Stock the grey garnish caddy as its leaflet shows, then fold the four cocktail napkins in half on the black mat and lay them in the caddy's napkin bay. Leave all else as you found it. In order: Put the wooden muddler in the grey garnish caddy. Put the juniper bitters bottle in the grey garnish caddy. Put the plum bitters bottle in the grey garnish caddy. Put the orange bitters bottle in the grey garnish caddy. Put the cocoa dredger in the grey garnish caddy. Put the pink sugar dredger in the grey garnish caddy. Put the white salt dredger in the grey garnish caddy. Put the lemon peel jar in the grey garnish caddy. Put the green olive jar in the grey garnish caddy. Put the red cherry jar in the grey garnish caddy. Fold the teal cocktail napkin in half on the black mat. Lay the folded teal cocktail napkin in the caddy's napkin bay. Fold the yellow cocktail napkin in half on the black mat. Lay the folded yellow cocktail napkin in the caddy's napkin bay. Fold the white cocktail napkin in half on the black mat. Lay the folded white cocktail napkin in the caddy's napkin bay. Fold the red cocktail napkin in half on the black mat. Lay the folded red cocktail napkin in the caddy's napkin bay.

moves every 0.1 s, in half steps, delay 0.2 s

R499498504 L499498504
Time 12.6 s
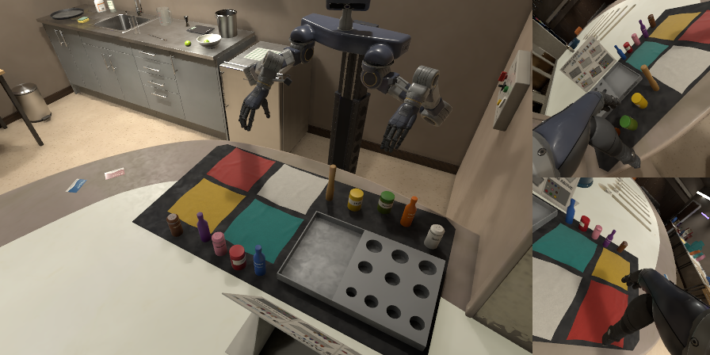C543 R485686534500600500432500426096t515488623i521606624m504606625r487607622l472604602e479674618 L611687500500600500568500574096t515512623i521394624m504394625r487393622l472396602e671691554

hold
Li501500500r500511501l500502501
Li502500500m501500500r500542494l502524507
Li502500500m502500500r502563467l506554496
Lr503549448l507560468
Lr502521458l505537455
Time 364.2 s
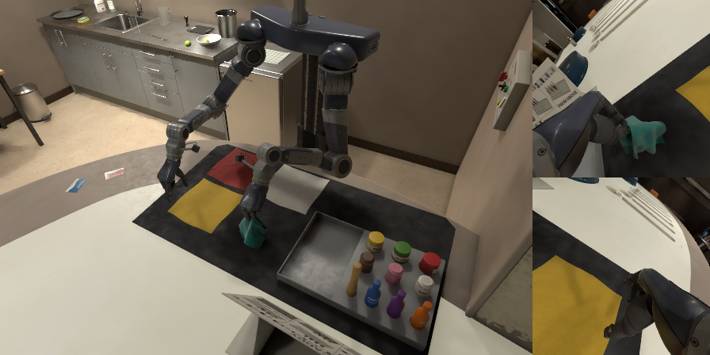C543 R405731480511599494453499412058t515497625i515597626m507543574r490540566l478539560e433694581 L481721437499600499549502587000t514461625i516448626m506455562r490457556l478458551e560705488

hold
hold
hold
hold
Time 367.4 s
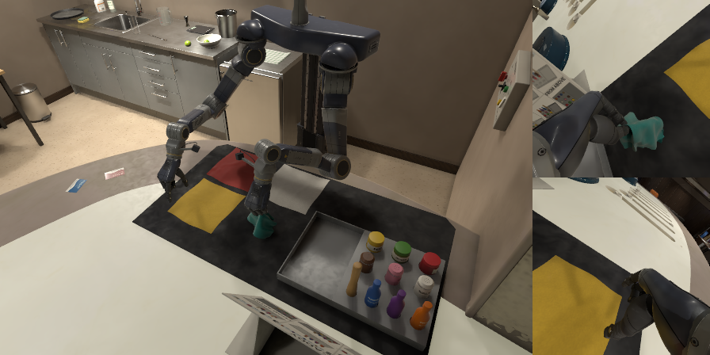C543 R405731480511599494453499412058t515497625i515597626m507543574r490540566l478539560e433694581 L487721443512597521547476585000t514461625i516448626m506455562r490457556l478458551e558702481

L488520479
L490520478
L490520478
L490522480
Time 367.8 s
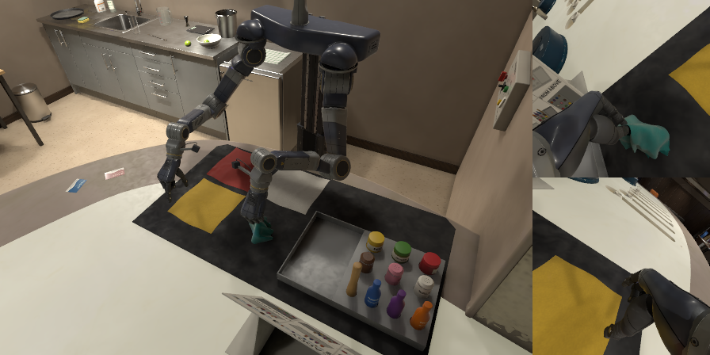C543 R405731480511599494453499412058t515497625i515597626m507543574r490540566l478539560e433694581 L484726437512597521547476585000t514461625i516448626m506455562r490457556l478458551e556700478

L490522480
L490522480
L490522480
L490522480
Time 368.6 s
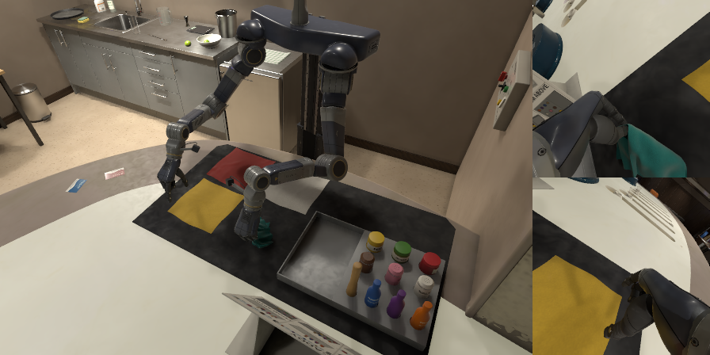C543 R405731480511599494453499412058t515497625i515597626m507543574r490540566l478539560e433694581 L478737427512597521547476585000t514461625i516448626m506455562r490457556l478458551e553698475

L491520484
L492518486
L494512487
L496508489
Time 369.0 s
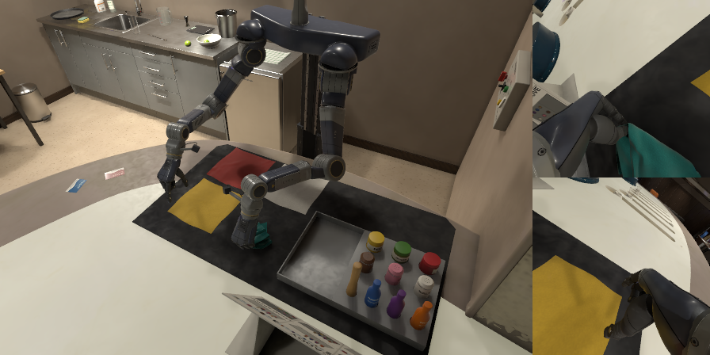C543 R405731480511599494453499412058t515497625i515597626m507543574r490540566l478539560e433694581 L476741424512597521547476585000t514461625i516448626m506455562r490457556l478458551e551696474

L497508493
L499506496
hold
hold
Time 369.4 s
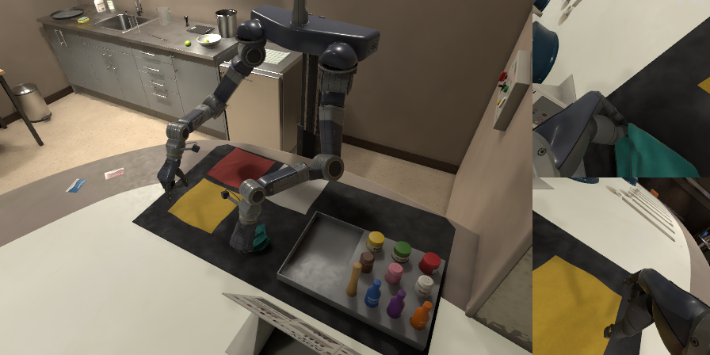C543 R405731480511599494453499412058t515497625i515597626m507543574r490540566l478539560e433694581 L475744421512597521547476585000t514461625i516448626m506455562r490457556l478458551e549695472

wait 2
Lt503476490
L500498502t502485494i503515494m500500503r500501502l500501501
Lt501502498i500497498m500501506r500501504l501503503
Lt500513500i498485500m500501510r500502508l501503508
Lt500515500i497483499m500501508r500501505
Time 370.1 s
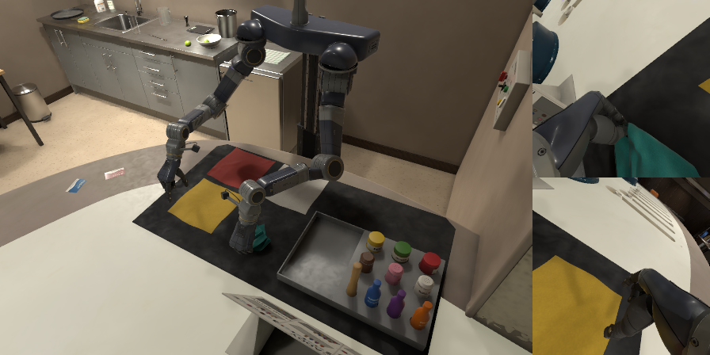C543 R405731480511599494453499412058t515497625i515597626m507543574r490540566l478539560e433694581 L474744421512597521547476585000t515461624i518447626m506456566r490458558l478460552e549695472

Lm500500505
Lt500505500i499495500m500500502r500500502
Ll500499501
Lr500500502
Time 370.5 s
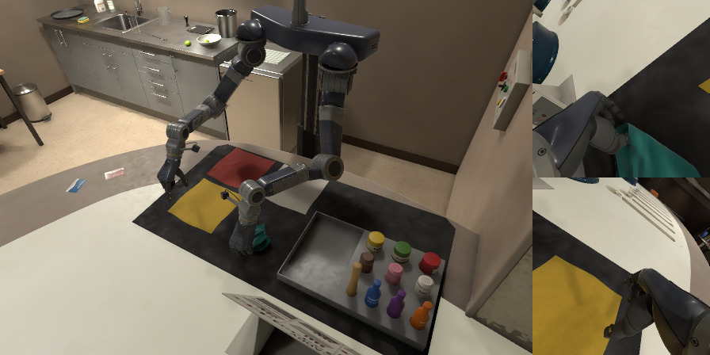C543 R405731480511599494453499412058t515497625i515597626m507543574r490540566l478539560e433694581 L474744421512597521547476585016t515475624i515431625m506457574r490460563l479461559e549695472

Li500501500r500500502
L502496502
L502488500
L502478500
L500468500e499488484
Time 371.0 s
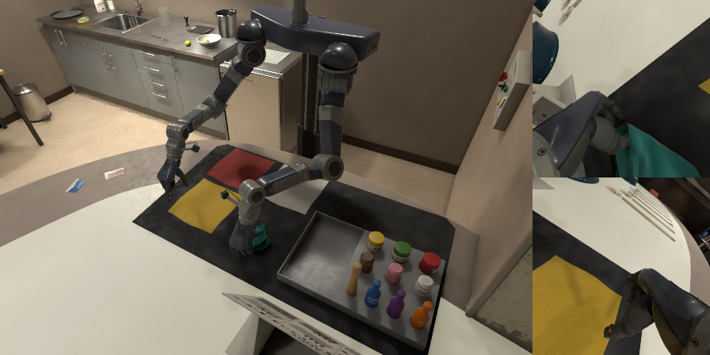C543 R405731480511599494453499412058t515497625i515597626m507543574r490540566l478539560e433694581 L474743421512597521547476585017t515476624i515431625m506457574r490460566l478461560e549695472

L500458500
L504450501
L507450503500502500500
L509462506500512502500
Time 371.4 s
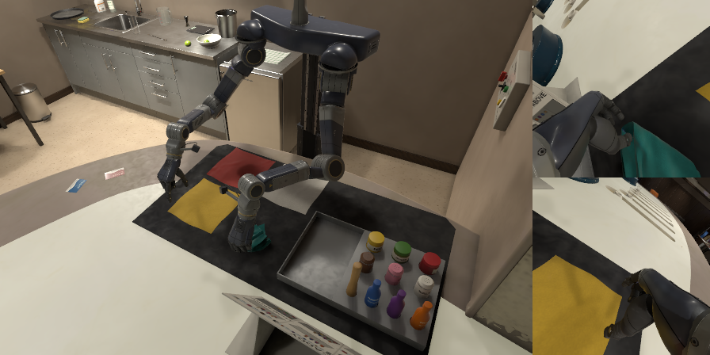C543 R405731480511599494453499412058t515497625i515597626m507543574r490540566l478539560e433694581 L474736421512597520547476585017t515476624i515431625m506457574r490460566l478461560e549694470

L508478510502522502500
L508490510501530504500
L509494508499534506500
L508494510499536504500
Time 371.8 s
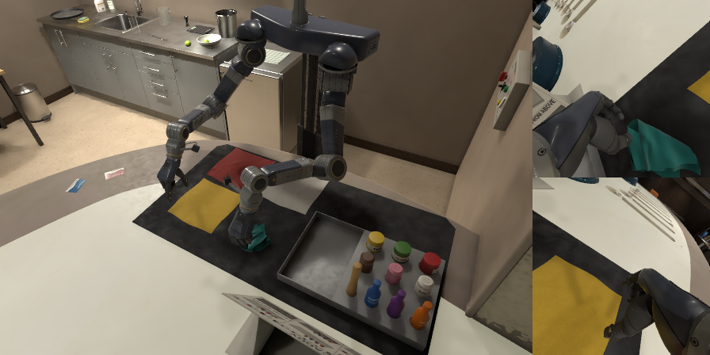C543 R405731480511599494453499412058t515497625i515597626m507543574r490540566l478539560e433694581 L476729422513597519557477579017t515476624i515431625m506457574r490460566l478461560e551693469

L508494510499536504500
L510494510499534506500
L512496512501534506500
L512496512501536504500
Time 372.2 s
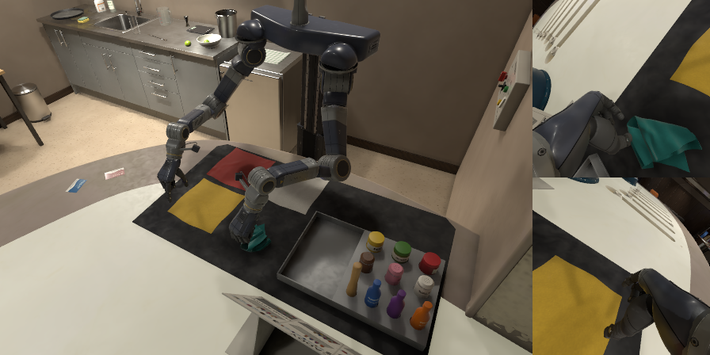C543 R405731480511599494453499412058t515497625i515597626m507543574r490540566l478539560e433694581 L477728423514598515577480561017t515476624i515431625m506457574r490460566l478461560e555694470

L512496512501536504500e515494495
L514498513499534506500e515494495
L514498513499534506500
L512496514501534504500
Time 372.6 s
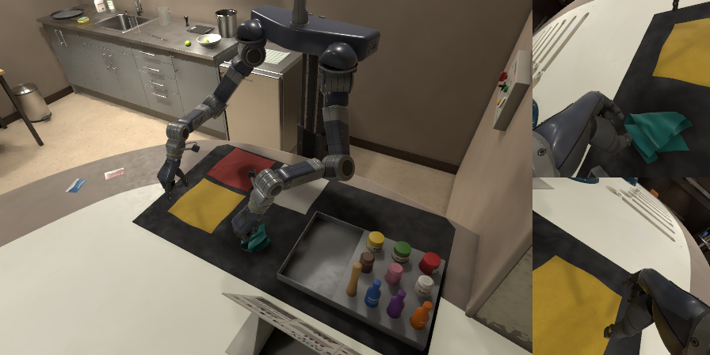C543 R405731480511599494453499412058t515497625i515597626m507543574r490540566l478539560e433694581 L480727425514598511591483538017t515476624i515431625m506457574r490460566l478461560e558694470

L512496512501534504500
L512496512499536506500
L512496512499536506500
L514496513499534504500
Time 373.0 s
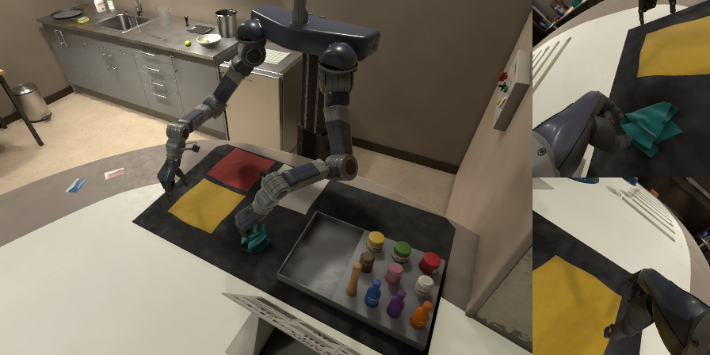C543 R405731480511599494453499412058t515497625i515597626m507543574r490540566l478539560e433694581 L482727427512599508598487513017t515476624i515431625m506457574r490460566l478461560e561693469

L514498513501534504500
L514498513501534504500
L512496512499534504500
L512496512499536504500
